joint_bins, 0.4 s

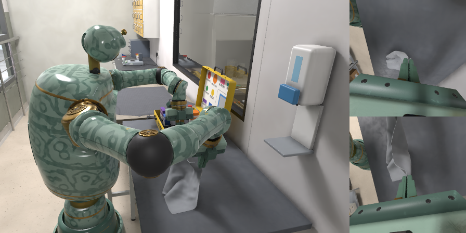R joints 119 61 -108 114 -92 83 -73, 450 -223 183, -3 35 -94, 99 11 1, 2. L joints 100 27 -86 115 118 -93 32, 419 13 172, 4 -27 -96, 99 10 1, 2. Torso joints 275. Base. Camera 223 -944 663, 16 91 -38, 99 -16 3

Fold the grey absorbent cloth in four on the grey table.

143 109 130 111 136 142 127 0 139 138 140 117 155 111 116 1 128 128 128 128
